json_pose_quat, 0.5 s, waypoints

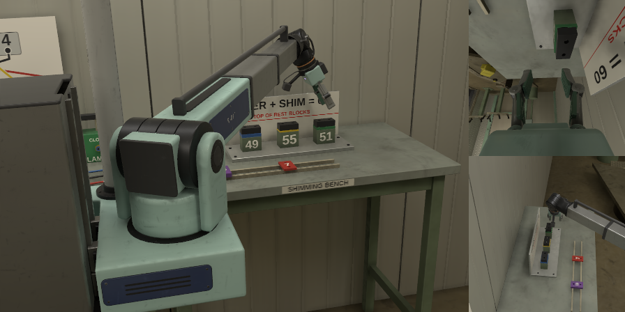R 630 742 165, 47 -1 -88, 1 100 0, 50. Base. Camera -3 -839 578, 18 93 -33, 98 -21 -4
{"arm": {"position": [0.630, 0.742, 0.165], "rotation": [0.245, 0.006, 0.970, -0.002], "gripper": 0.050}, "base": [0.000, 0.000, 0.000]}

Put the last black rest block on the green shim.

{"arm": {"position": [0.628, 0.686, 0.203], "rotation": [0.245, 0.006, 0.969, -0.003], "gripper": 0.096}}
